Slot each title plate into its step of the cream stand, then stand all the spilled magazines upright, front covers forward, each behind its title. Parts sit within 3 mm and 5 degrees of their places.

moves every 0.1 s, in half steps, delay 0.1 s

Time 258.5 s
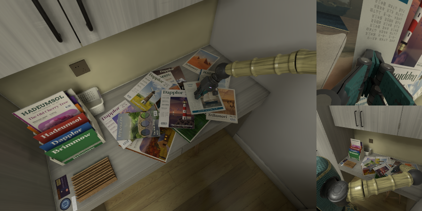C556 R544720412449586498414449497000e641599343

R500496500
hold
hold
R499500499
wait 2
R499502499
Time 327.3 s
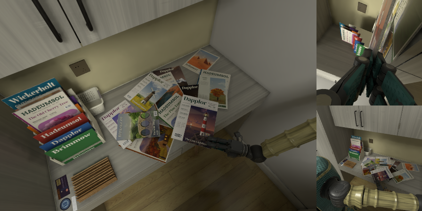C556 R549713331405492531495599510003e672620324

R449506475500544500500
R449508480500542500500
R451510484499540499500
R459518487496534499500
R469528489494524500500
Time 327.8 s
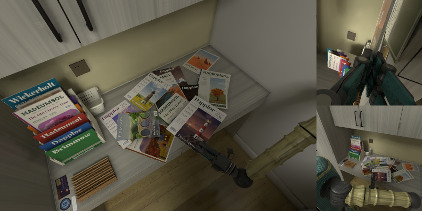C556 R536715325427494568499600509003e658639329

R482536493494514500500
R492542497493508499500
R496540499494502500500
R497530497496500501500
R499518499497500500500
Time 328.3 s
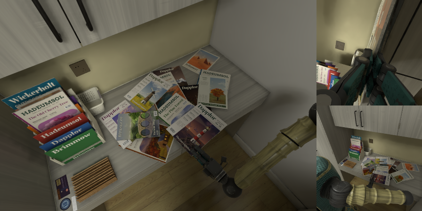C556 R532725324437499577500600501003e648651330

hold
hold
R500500500497498500500
hold
hold
